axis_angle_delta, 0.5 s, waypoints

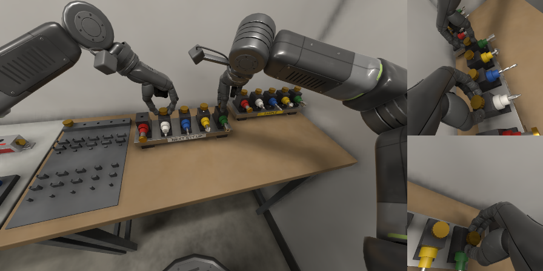R 579 -198 106, 0 0 -100, 96 -29 0, 22, tips 15 28 125, 23 65 125, 6 65 125, -10 41 58, -22 40 53. L 580 -3 106, 0 0 -100, -19 98 0, 22, tips 14 -28 124, 24 -65 125, 6 -65 125, -10 -41 58, -22 -40 53. Base. Head -15 31. Camera 220 -23 361, 66 -22 -72, -24 -97 7

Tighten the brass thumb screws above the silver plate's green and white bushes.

right position: 0.0 0.0 0.0; rotation: 0.00 0.00 1.00 56.7; gripper: 2.8; thumb: 0.0 -0.2 -0.1; index: 0.0 0.3 0.0; middle: 0.0 0.3 -0.1; ring: 0.0 0.0 0.2; little: 0.1 0.0 0.3
left position: 0.0 0.0 0.1; rotation: 0.00 -0.01 1.00 56.7; gripper: 2.8; thumb: 0.0 0.3 0.0; index: 0.0 -0.3 0.0; middle: 0.0 -0.3 0.0; ring: 0.0 0.0 0.2; little: 0.1 0.1 0.2
base: 0.0 0.0 0.0
